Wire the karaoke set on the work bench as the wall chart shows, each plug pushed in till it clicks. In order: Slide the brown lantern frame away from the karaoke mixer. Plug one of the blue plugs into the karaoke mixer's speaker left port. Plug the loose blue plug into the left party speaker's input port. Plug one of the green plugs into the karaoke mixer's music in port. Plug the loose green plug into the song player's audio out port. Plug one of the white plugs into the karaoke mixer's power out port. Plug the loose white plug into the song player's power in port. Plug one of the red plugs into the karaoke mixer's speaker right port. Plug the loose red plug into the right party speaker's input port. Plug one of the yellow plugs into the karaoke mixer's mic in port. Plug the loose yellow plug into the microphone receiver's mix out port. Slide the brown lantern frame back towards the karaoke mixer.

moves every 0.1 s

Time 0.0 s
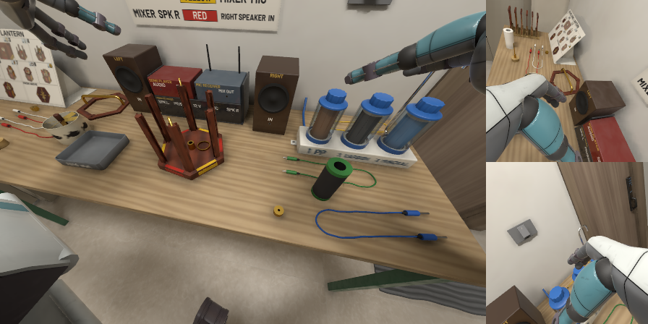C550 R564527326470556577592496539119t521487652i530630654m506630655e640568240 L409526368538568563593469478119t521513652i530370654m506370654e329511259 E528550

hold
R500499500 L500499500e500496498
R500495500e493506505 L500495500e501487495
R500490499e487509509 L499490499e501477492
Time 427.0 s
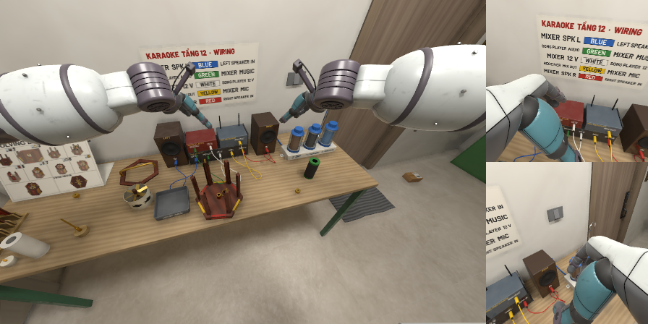C545 R543577388456582536564500577059t525511652i525612654m506568633e650525290 L457578387544582537564500423119t521514652i530372654m506370654e351543291 E500545

Rt498471504i506525501m499563534
Rt497485499m500541510
Rt498492498m500519500
Rm500511500
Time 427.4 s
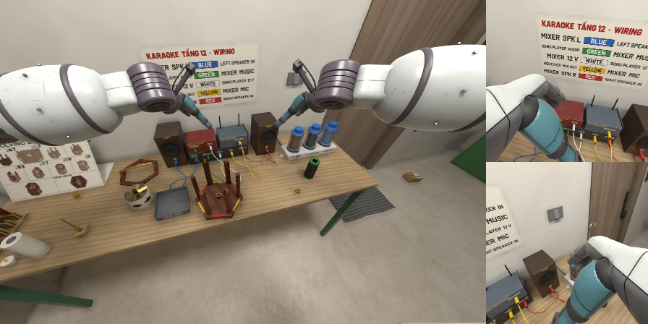C545 R543577388456582536564500577119t522488652i530629654m506626654e650525290 L457578387544582537564500423119t521514652i530372654m506370654e351543291 E500545

Ri500501500
Rt499504501i500497501m500499500 Lt500498501i500501500m500501500
R496504497500497499500t500509501i500492501m500493500 L497504496499502501500t500494501i500505500m500505500
R489510494499494497500t500512501i500489501m500490500 L493511492499506503500t500492501i500507500m500508500
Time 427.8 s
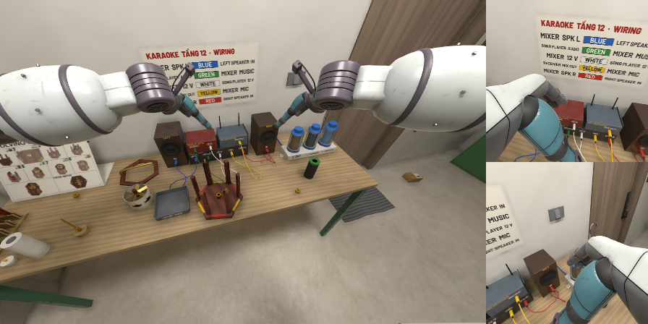C545 R542578387456583535562500578110t522494653i530623655m506625654e650525290 L457579386544583535563500422113t521509653i530378656m506373654e350543290 E500545

R481518489498490495500t500512500i500489500m500489500 L487520485498510505500t500490500i500506499m500510500
R473522486498486494500t500511500i500490500m500489500 L482527480497513507500t500490500i500505498m500511500
R469525483498483493500t500510500i500490500m500489500e491501512 L480531477496515508500t500489500i500506499m500511500
R468526482498482493500t500510500i500490500m500490500e489500513 L480532476496517508500t500490500i500508500m500511500
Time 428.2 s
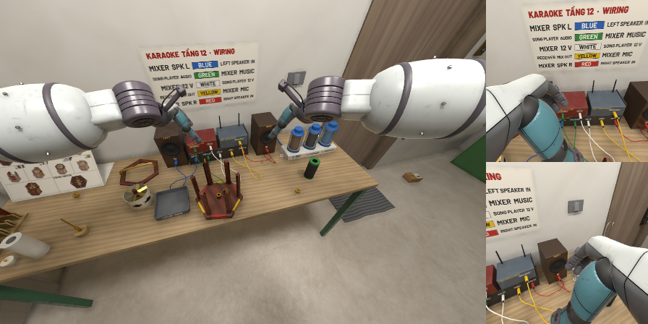C545 R532588381458587524546497589083t522507653i530610655m506611655e647527294 L450590378540588524547503412090t521496653i530386654m506387654e344546281 E500545

R469527482498482493500t500511500i500489500m500490500e487501515 L480532476496517508500t500489500i500510500m500511500
R469528483497482493500t500511500i500489500m500489500e486502517 L481532475496517508500t500489500i500511500m500511500
R468530482497482492500t500509500i500490500m500489500e484503519 L482534475496517509500t500489500i500511500m500511500
R468527483497482492500t500502500i500496500m500495500e482502520 L481532476496516509500t500491500i500511500m500506500
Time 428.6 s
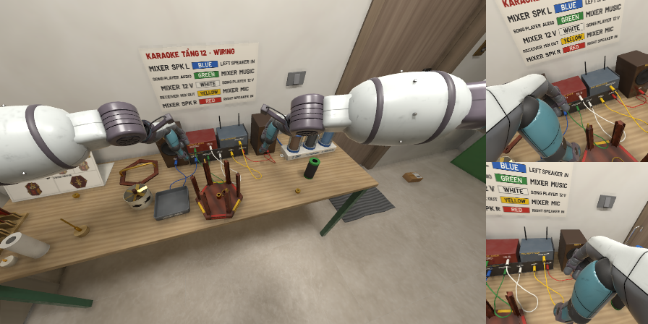C545 R519600373464592511522497598057t522520653i530596655m506598655e641527301 L442603367533594511525503403063t521483653i530400655m506401654e338547269 E500545

R468526483498482493500t500502500i500497500m500496500e481501519 L484534478496515508500t500498500i500505500m500505500
R468529482497482493500t500499500m500499500e480502521 L489539479496514506500t500498500i500504500m500504500
R468530483498484494500t500503500i500496500m500498500e478504522 L497535487498510504500t500501500i500501500m500501500
R469533486498486494500t500501500i500499500 L504528494t500496500i500504500m500501500
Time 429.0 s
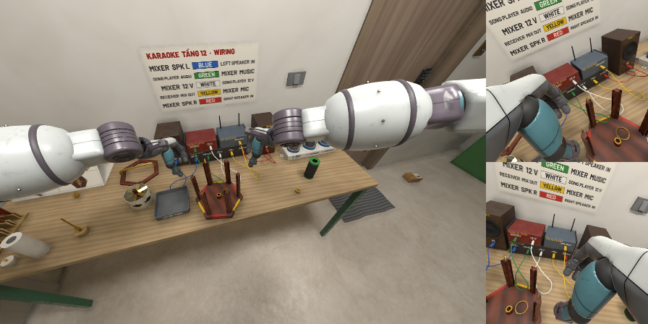C545 R507611366472596501498499600054t522520653i530594655m506596655e633528310 L439618360526597503508501400056t521481653i529405655m506404654e336549262 E500545

R475532490498491496500t500502500i500499500 L506518499499501501500t500499500i500501500m500501500
R483526495i500501500 L504507501t500499500m500501500
R491516498500499500500 L501501501500500500500i500499500
L501499499t500499500
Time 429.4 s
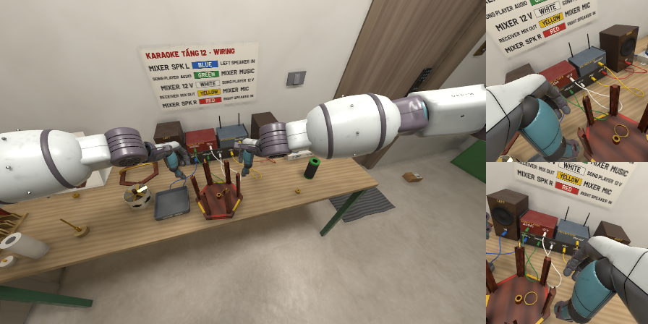C545 R500621363474597498492500600053t522521653i530594655m506595655e625533316 L440621360526597502508500400054t521479653i529406655m506405654e336551264 E500545

hold
hold
R500501500
hold
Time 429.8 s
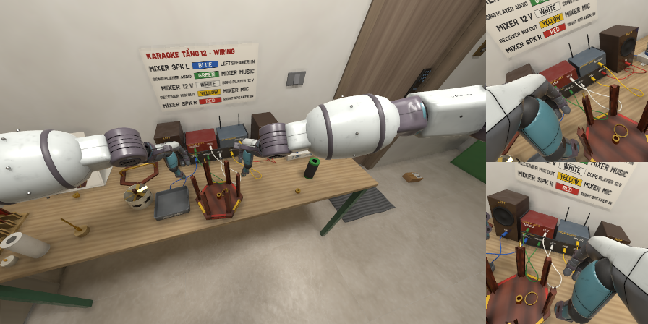C545 R500621363474597498492500600053t522521653i530594655m506595655e625533316 L440621360526597502508500400053t522479653i529406655m506405654e336551264 E500545

hold
R500500501 L499500501
hold
hold
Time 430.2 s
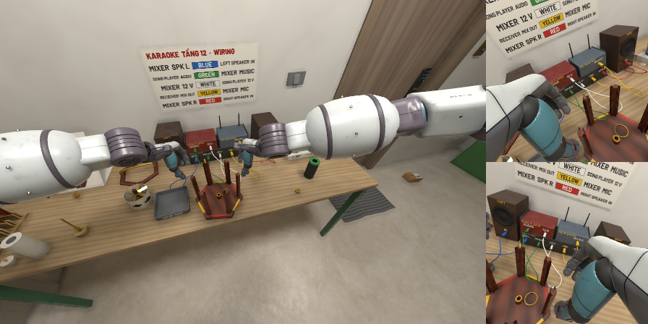C545 R500621364474597498492500600053t522521653i530594655m506595655e625533316 L440621360526597502508500400053t522479653i529406655m506405654e336551264 E500545

hold
R495508502e494502505 L503509501
R491517503e489507509 L507517502
R488525504 L510525503
R488526505 L511526504e507508514
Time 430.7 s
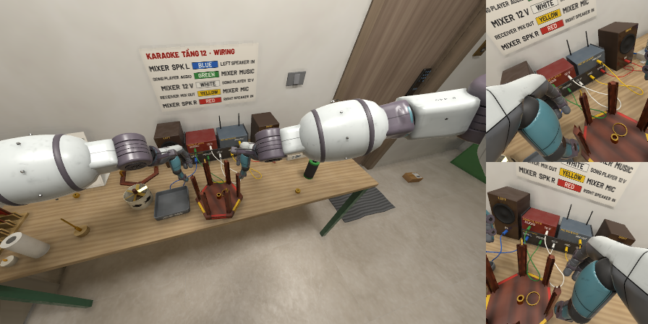C545 R497626364474597498492500600053t522521653i530594655m506595655e622536319 L442626361526597502508500400053t522479653i529406655m506405654e338553267 E500545

R489524504 L510526502
R491522502 L509522501
R493521500500500500500 L506520500
R494519499 L506518500
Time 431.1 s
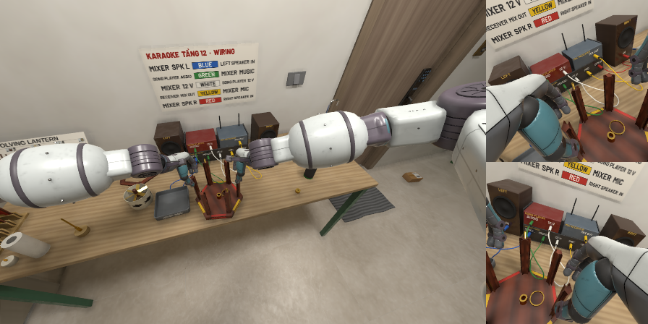C545 R493636366475597498492500600053t522521653i530594655m506595655e617543322 L446636362526597502508500400053t522479653i529405655m506405654e340557271 E500545

R495516500e494509504 L504516501
R496514500e495507504 L504515500
R498509500 L502509500
hold
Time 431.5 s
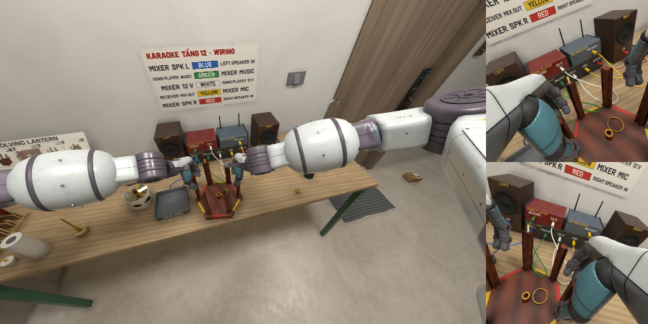C545 R492642365475597497492500600053t522521653i530594655m506595655e615546323 L447642362526597502508500400053t522479653i529405655m506405654e341560273 E500545

hold
hold
hold
hold
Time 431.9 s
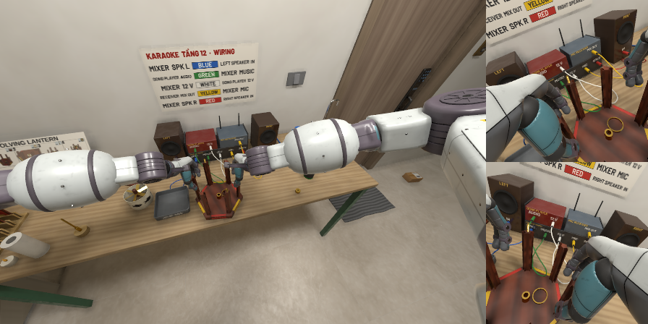C545 R492641365474597498492500600053t522521653i530594655m506595655e615547324 L447641362526597502508500400053t522479653i529405655m506405654e341560273 E500545

Rt500501500i500498500m500498500 Lt500499500i500502500m500501500
Rt500505500i500494500m500495500 Lt500495500i500505500m500505500
Rm500495500
Ri500494500m500495500 Lt500496500i500505500m500505500
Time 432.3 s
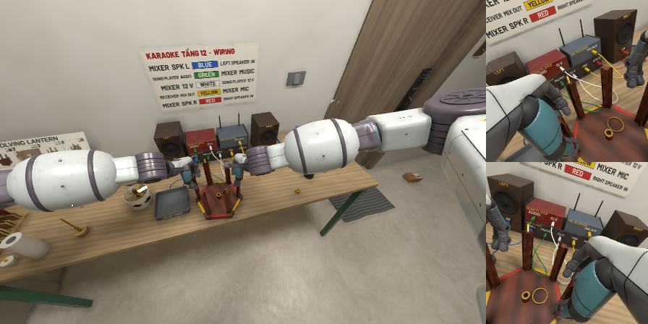C545 R492641365474597498492500600045t522525653i530589655m506591655e615546323 L447641362526597502508500400046t522475653i529410655m506409654e341560273 E500545

Rt499504500i500494500m500495500 Lt500496500i500505500m500505500
Ri500494500m500495500 Li500505500m500505500
Rt500504500i500494500m500495500 Lt500496500i500505500m500505500
Rt500504500i500494500m500495500 Lt500496500i500505500m500505500
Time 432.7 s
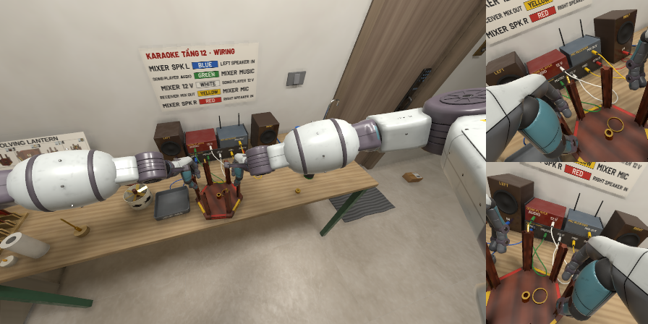C545 R492641365474597498492500600035t521529653i530582655m506585655e615546323 L447641362526597502508500400036t522471653i529416655m506415654e341560273 E500545

Rt500504500i500494500m500495500 Lt500496500i500505500m500504500
Rt500504500i500494500m500495500 Lt500496500i500505500m500505500
Rt500505500i500494500m500495500 Lt499496500i500505500m500505500
Rt500505500i500494500m500495500 Lt499495500i500505500m500505500
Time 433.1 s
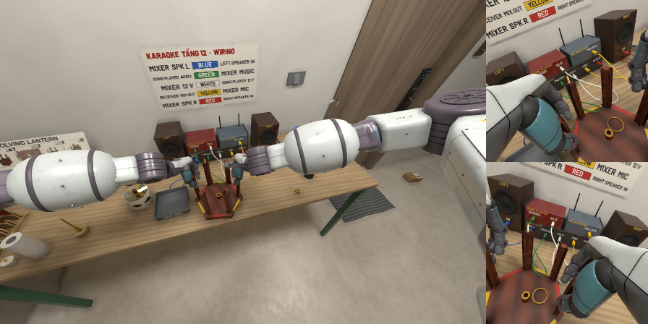C545 R492641365474597498492500600023t522534653i530575655m506580655e615546323 L447641362526597502508500400025t522467653i529422655m506421654e341560273 E500545

Rt500505500i500494500m500500499 Lt500495500i500505500m500505500
Rt500505500i500493499m500501499 Lt500495500i500505500m500499500
Rt499500500i500493500 Lt500501500i500505500m500499500
Rt500505498i500497498m500496499 Li501505500
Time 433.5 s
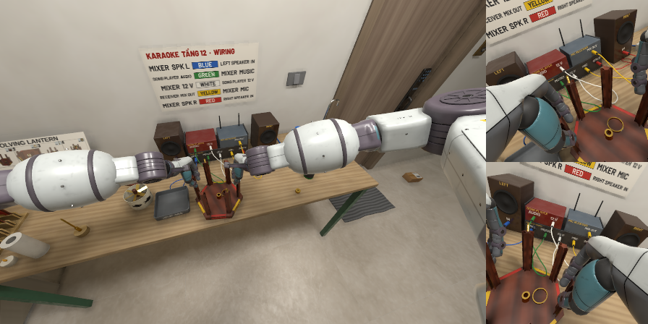C545 R492641365474597498492500600016t522538654i530567655m506580654e615546323 L447641362526597502508500400019t521464654i529428655m506421655e341560273 E500545

Rt501514496i499492496m500492498 Li501505500
Rt502524492i499488493m500490497 Li500506500
Rt502525492i499489495m500490497 Lt500493499i500503499m500502499
Rm501488496 Lt501482496i499508496m500506498
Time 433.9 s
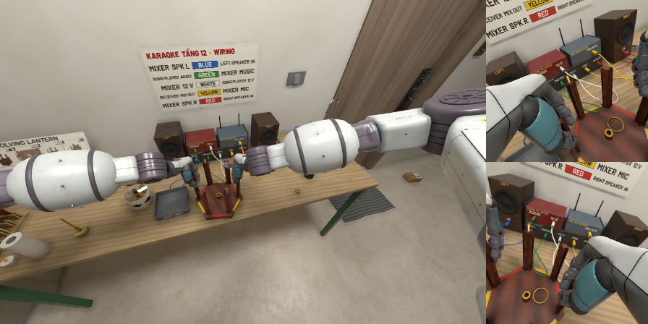C545 R491642365474597498492500600007t524542652i529559651m505579655e615547324 L447641362526597502508500400016t521465653i530434655m506422655e341560273 E500545

Ri500494498 Lt502474492i499513494m500509497
Rt498521492i500493497m501486495 Lt502479494i499510496
Rt499521492i500490496m500488496 Lt501479493m501509497
Lt500478492i500507497m501511496
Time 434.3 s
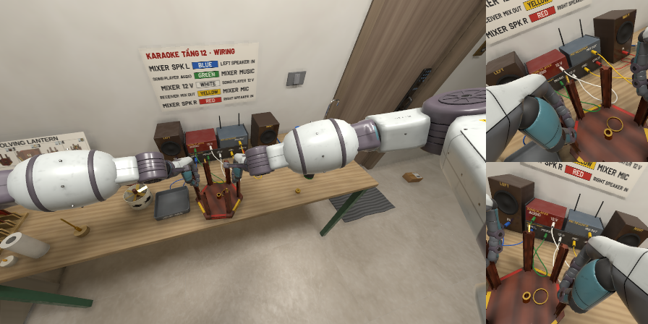C545 R491641365474597498492500600004t525544652i529559651m505578655e615547324 L447642361526597502508500400007t524459653i529440652m505422654e341560273 E500545

Lt499476491
Rt499523492i500490496m501488496
hold
Lt498478492
Rt499524491i501488495m502487495
Lt497478492m502512495
hold
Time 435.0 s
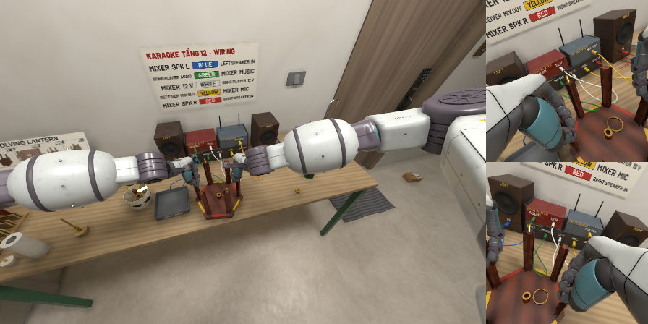C545 R491641365474597498492500600003t526545653i531559652m506578655e615547324 L447642361526597502508500400007t524458653i530440652m505422654e342560273 E500545

hold
R509500509 L504498510
R516499518 L510497520e509499518
R524499530 L517498531t496477491i500505498e516501528
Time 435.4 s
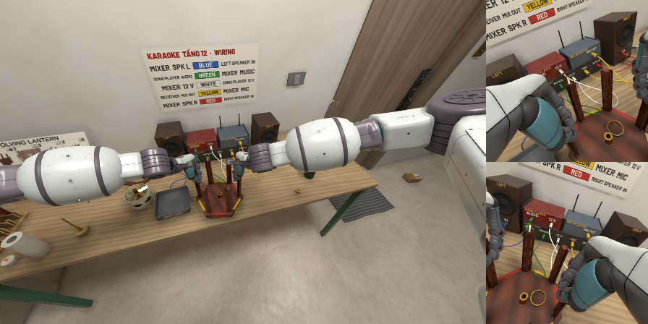C545 R494641370474597498491500600003t528544653i532558652m506576655e617546324 L451640367526596502508500400003t525456652i530441651m506425653e344560277 E500545

R529501539i497489495m500487495 L522501537500499500500t495477491i500506498m500513495e521503534
R532501544 L523502541t499478492i499510496m500507498e523505535
R531502542m500488496 L521501540e523504533
R526503534500500500500t496526490i498488495 L516503532t500478492i499511495e519504525
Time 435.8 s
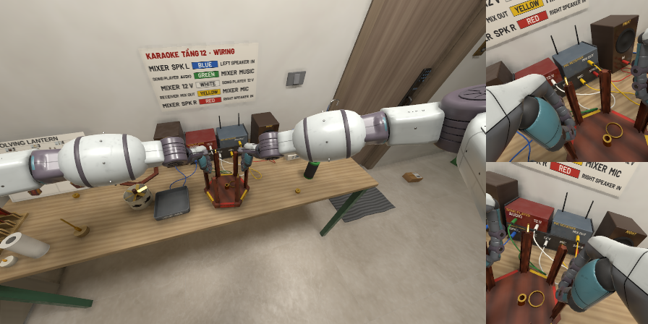C545 R503641384474597497491500600002t529544653i530559653m505574654e619543321 L460641381526597502509500400000t525455652i529440652m507428653e352561291 E500545

R520504524 L510503524t500477492e514503517
R514504514 L503504513m500507498
Ri499487494 Li499512495
R507504504
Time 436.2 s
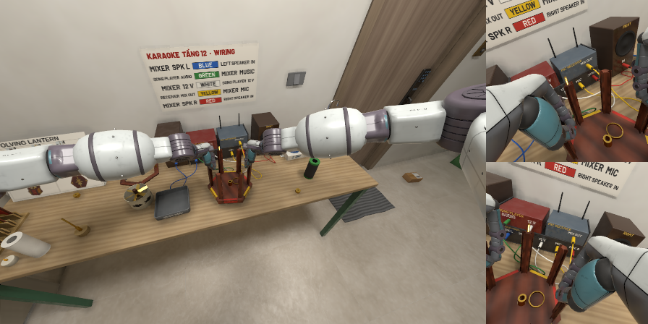C545 R506641389474597498491500600002t529543653i529559653m505573654e620542321 L463641385526597503509501400000t525454652i529440653m507428654e357562296 E500545

Lt500477491m500508497
L496503503t500476491i500513494
Rt496522492i500491496m501493497 Lt500488496i500506497m500504498
Rt494504498i500511502m501504499 Lt499500500i499500500m500499500
Rt493485500i500525503m500516501 Lt499500500i498499500
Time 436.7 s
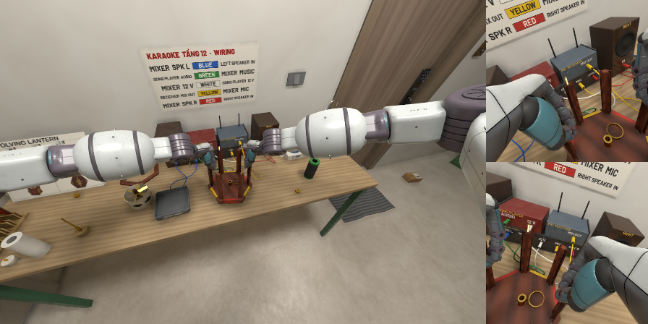C545 R506641389474597498491500600004t529543653i530560653m506574654e620542321 L463641385526597503509501400002t526456653i530440653m507428654e357563296 E500545

Rt492479500i500529502m500520500 Lt499500500i499499500m500499500
Rt490476500i500528500m500517500 Lt499499499i500499500m500499500
Rt493485499i500515499 Lt499499499i500498500m500498500
Rt494491499m500503500 Lt499502499i500494500m500495500
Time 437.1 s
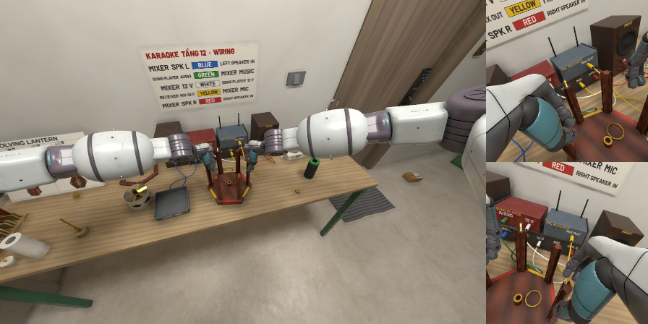C545 R507642389474597498491500600057t521516653i530594655m506595654e621543320 L462642385526597503509500400006t526459653i530439653m506426654e356562295 E500545

Rt497498499 Lt497508500i500485502m500491501
Rt501504500 Lt496513500i500481502m500488501
Rt503506501 Lt495517500i500482501m499488501
Rt503506501 Lt496518499i500483500m499488500
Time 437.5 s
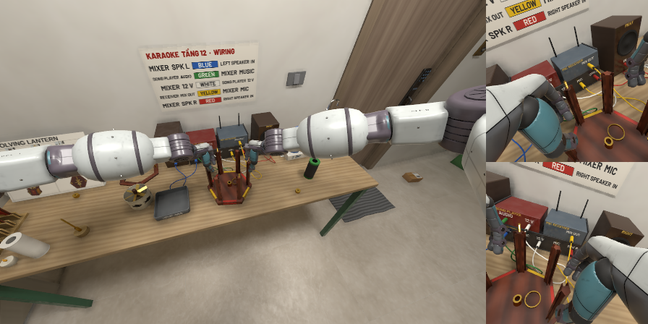C545 R507642389474597498491500600058t519517653i530595655m506595654e621543320 L462642385526597503509500400034t522471653i530420654m506414655e356562295 E500545

Lt499511500i500486500m500489500
Rt502505500 Lt500503501m500493500
Rt503505500 Lt501498501i500495500m500498500
Rt503505500 Lm500501500
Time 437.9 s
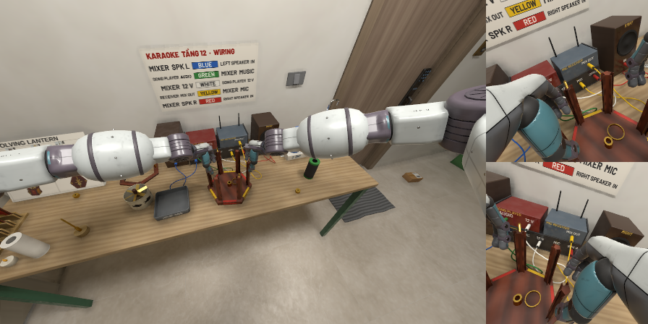C545 R507642389474597497491500600056t520519653i530595655m506595654e621542320 L462642385526597503509500400056t521481653i530406654m506404655e356562295 E500545

Rt503505500
Rt503506500 Lt500499500m500501500
hold
Rt503506499
Rt504507499
hold
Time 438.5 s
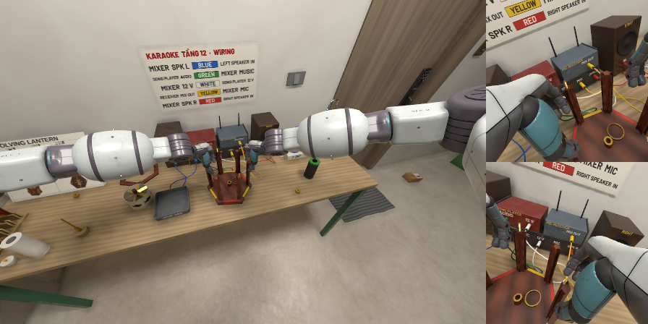C545 R508642389474597497491500600054t521521653i530595655m506595654e621542320 L462642385526597503509500400054t521479653i530405654m506405655e356562295 E500545

hold
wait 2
R500496501t504505500 L498496500
R502488501 L496488500
R504479502e504484496 L495480500
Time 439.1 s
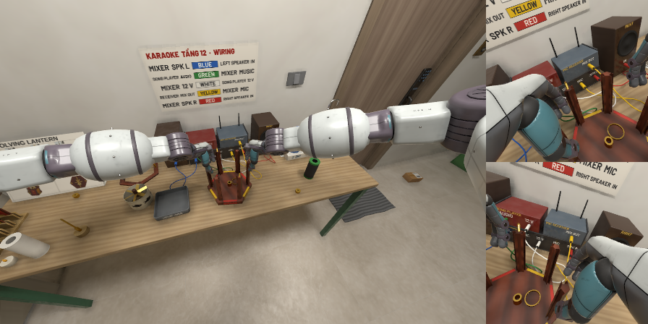C545 R508640389474597497491500600053t522522653i530595655m506595654e622542319 L461640385526597503509500400054t521479653i530405654m506405655e355561294 E500545

R505475501e505481495 L494477499
R505475500e506481495 L494476499
R506476500t502502500e507484495 L493476499
R506474501t499498500e507483494 L494474500
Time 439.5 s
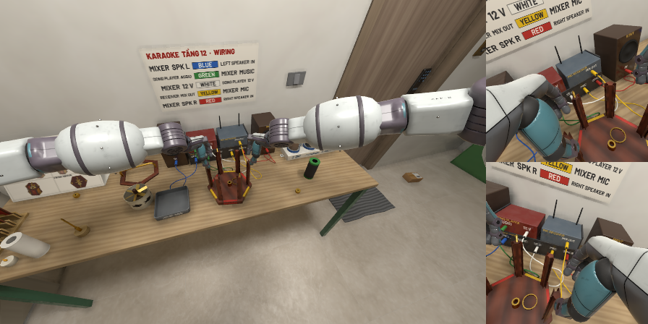C545 R510631389474597498491500600049t524526653i530595655m506595654e624535317 L459630385526597503509500400054t521479653i530405654m506405655e353557293 E500545

R505470501t497496500e506481493 L495471501
R502467500e504479493 L498467500
R500465500t498497500e502478495 L501465499
R497466500e500479496 L502465500
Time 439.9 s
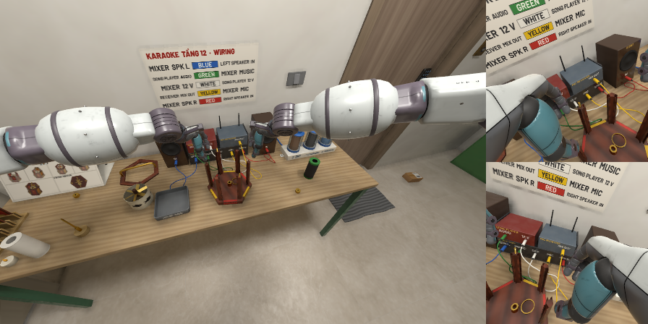C545 R512618389474597498491500600053t522522653i530595655m506595654e626527315 L458617385526596503509500400054t521479653i530405654m506405655e351551291 E500545

R497472500499500500500 L502472501
R497481501 L502481502
R499492500 L502492501
hold
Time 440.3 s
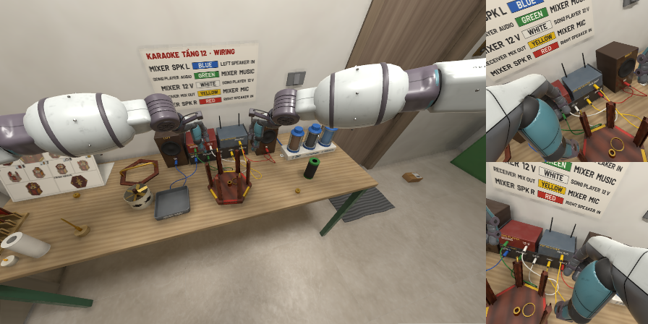C545 R511610390474597497492501600053t522521653i530595655m506595654e626522314 L458609385526597503509500400054t521479653i530405654m506405655e352548292 E500545

hold
hold
hold
hold
